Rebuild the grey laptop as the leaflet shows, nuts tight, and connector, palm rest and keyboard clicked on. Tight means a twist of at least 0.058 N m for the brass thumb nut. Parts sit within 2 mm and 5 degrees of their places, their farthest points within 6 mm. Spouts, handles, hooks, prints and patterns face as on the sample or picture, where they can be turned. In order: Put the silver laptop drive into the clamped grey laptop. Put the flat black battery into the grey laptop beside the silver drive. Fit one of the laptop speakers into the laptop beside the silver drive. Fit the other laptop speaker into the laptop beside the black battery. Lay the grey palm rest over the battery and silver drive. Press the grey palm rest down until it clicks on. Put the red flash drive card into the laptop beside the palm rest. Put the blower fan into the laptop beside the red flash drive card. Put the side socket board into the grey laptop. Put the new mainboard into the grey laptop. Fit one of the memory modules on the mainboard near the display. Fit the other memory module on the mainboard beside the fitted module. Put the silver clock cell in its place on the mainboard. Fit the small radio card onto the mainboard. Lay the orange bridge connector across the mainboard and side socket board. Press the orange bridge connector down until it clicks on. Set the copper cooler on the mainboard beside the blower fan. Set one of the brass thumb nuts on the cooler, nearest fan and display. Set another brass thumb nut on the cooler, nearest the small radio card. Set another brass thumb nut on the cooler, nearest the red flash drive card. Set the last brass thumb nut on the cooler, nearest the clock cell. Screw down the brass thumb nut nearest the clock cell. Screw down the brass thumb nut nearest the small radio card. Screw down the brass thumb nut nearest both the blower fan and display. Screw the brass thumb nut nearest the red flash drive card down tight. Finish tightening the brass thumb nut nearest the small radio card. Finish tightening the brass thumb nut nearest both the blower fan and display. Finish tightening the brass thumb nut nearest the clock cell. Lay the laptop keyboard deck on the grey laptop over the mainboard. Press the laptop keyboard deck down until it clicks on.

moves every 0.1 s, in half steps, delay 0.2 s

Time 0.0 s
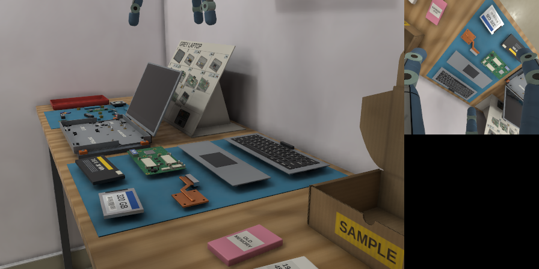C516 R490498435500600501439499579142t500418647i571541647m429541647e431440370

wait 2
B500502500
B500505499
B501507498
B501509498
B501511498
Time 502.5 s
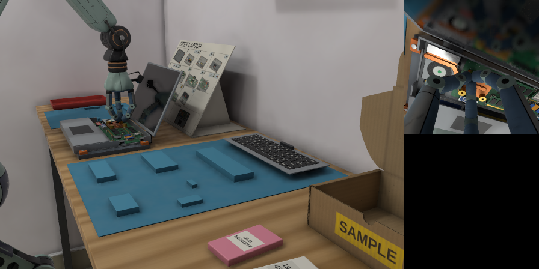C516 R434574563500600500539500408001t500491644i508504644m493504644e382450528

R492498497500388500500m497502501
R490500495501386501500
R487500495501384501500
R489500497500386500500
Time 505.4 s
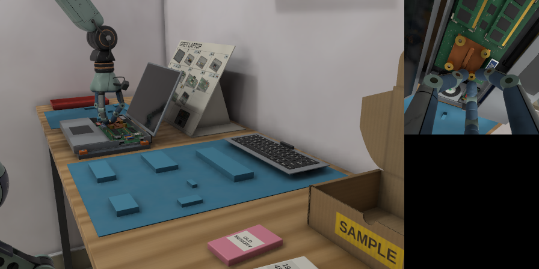C516 R424575559500600500407500462010t500487647i512507647m489506647e377447525

R499502501500594497500t500507497i493496496m507496495
R500504503499614499500
R501504501500618500500
R501504501500618500500m503497498
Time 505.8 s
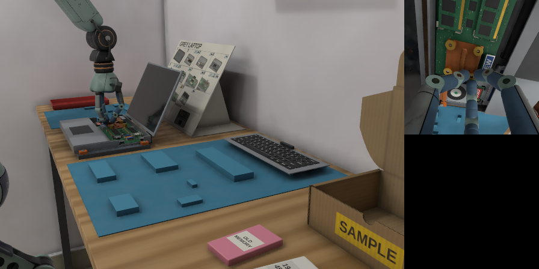C516 R424575560501600500400501508006t500489647i510506646m492505646e376447525

R499504501500618500500i494497497m504497498
R500506503500622500500
R501506501500622500500t500505497i493497496m506497497
R501506501500618500500t500506497i492496496m506496497
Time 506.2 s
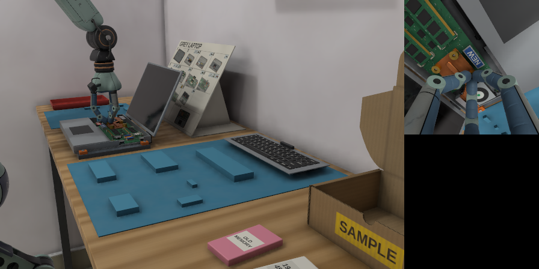C516 R425574560501600500444500583001t500491646i509504645m494504644e377447525

R501506501500620500500t500506497i491496495m507495496
R500506500500622500500t500507497i490496495m508495495
R500506500501622499500t500508496i489496494m509495494
R500506500501618499500i488495493m510494494
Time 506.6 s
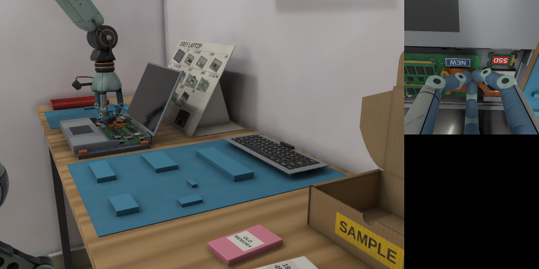C516 R425574560500600499529500596000t500492645i509503645m494503644e377447525

R500506503500618500500t500509495i487494492m511493492
R500506503500618500500t500510495i486494492m512493492
R500506503501620499500t500511494i485493491m514492491
R500506503501620499500i484493490m515492490
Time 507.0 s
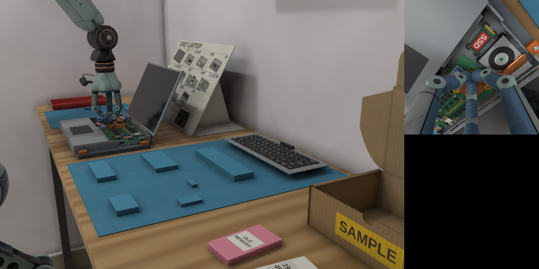C516 R425574559500600499592500538000t500492645i509503645m494503644e377447525

R500506503501620499500t500512493i483492489m516491489
R500506503501618499500
R501506504500620500500
R501506504500620500500
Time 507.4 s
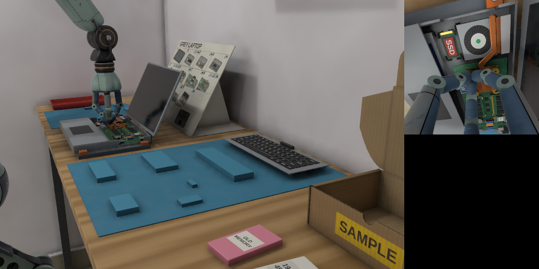C516 R425574559500600500588500452000t500492645i508503645m494503645e377447525

R501506504500618497500
R501506504500618497500
R503506503500618500500
R503506503500618500500
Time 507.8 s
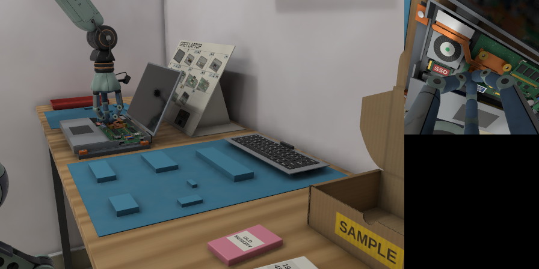C516 R424574559500600500517500401000t500492645i508503645m494504645e377447525

R503504503500612497500t500512493
R503498503500570497500t500507495i488495492m510494492
R504494502500518500500t500498499i498500498m500500498
R504494502500456500500t500492502i505504501m493504502
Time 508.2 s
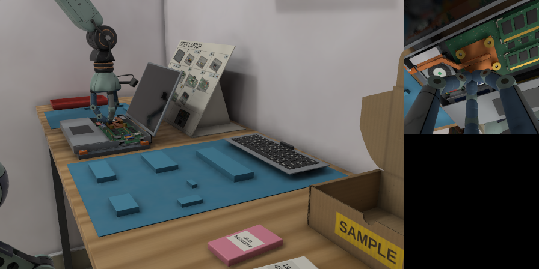C516 R424574559500600500440500420000t500492645i508503645m494504645e376447525

R503498500500408500500t500491503i507505502m492504502
R500502500500386500500t500494502
R501502499501380501500i503502501
R503500500501380501500
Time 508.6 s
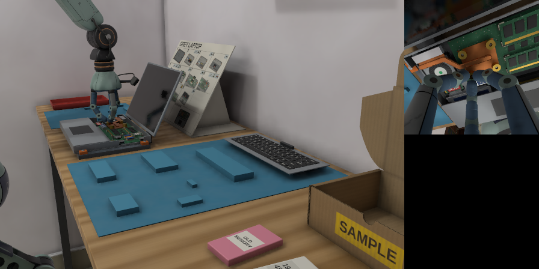C516 R425574559500600500477500403013t500485646i513507646m488507646e376447525

R501500501500382500500
R501500501500380500500
R501500501500380500500
R501500501501382501500
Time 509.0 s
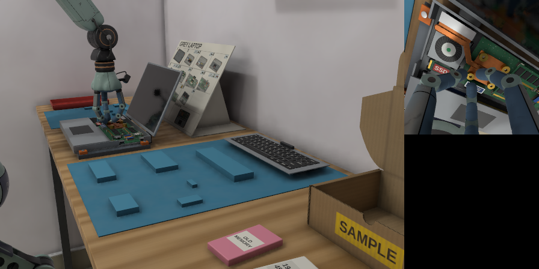C516 R425574559500600500562500421017t500484647i514508646m485509647e376447525

R500500500501384501500
R500500500500384500500
R499500501500384500500
R500500503499384501500
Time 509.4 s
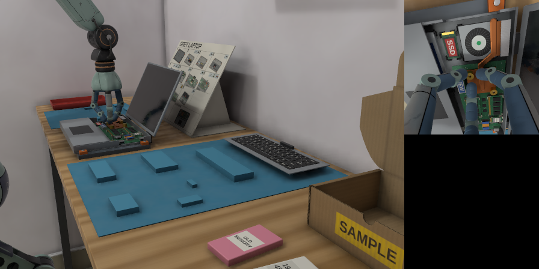C516 R425574560500600500600500500017t500484647i514508646m485509647e376447525

R500500503499384501500
R499500501501382501500
R497500500501380501500
R499500499500380500500
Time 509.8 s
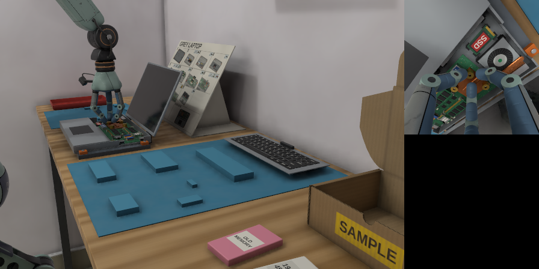C516 R425574560500600500564500577017t500484647i514508646m485509647e377447525

R500500500500384500500
R499500501500382500500
R497500500500382500500
R499500499500382500500
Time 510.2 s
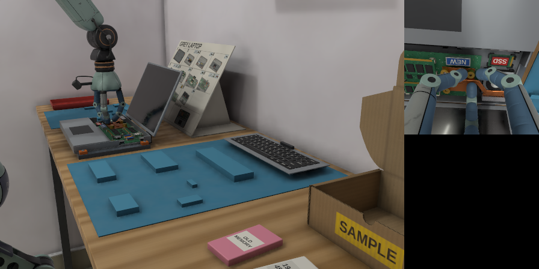C516 R425574560500600500480500598017t500484647i514508646m485509647e376447525

R500500497500382500500
R499502499500384500500
R500502500499382501500
R500504500499382501500
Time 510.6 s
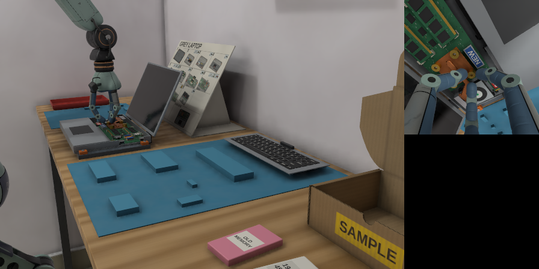C516 R424574560500600500411500546017t500484647i514508646m485509647e376447525

R501504499501392501500
R500502497501434501500
R500500500500478500500
hold
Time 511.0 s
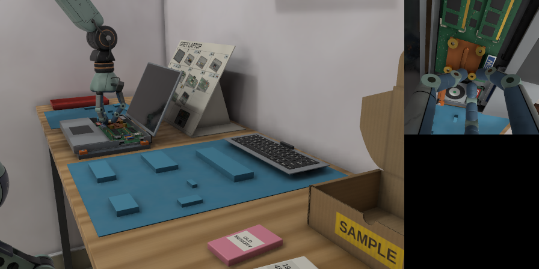C516 R424575560500600500406500467017t500484647i514508646m485509647e377447525

R500500500
R500500500500500500500t500505500i496498500m504497500
R500500500
R500502500t500505500i496498500m504497500
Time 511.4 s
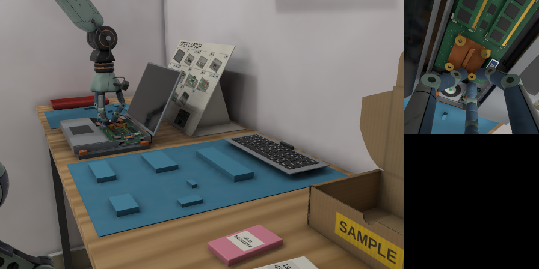C516 R424575560500600500407500462015t500485647i514508647m486508647e377447525

Rt500500499i496497500m505498500
R500502500500508500500t500499500i500499500m505498500
R499504501500548500500t500505498i495497497m505498497
R499504501500594500500t500508497i492496495m507496495
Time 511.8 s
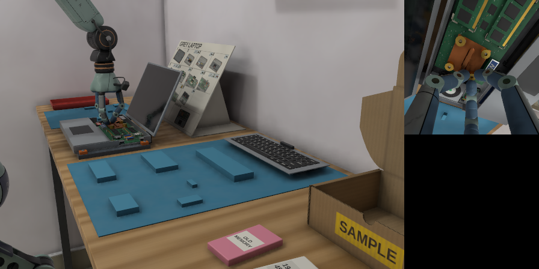C516 R424575559500600500407500464009t500487647i511506647m490506648e377447525

R500502500499616499500t500507497m505496496
R500502500499618499500
R500504503500618500500m504497497
R501506501500620500500i494497497m505497497
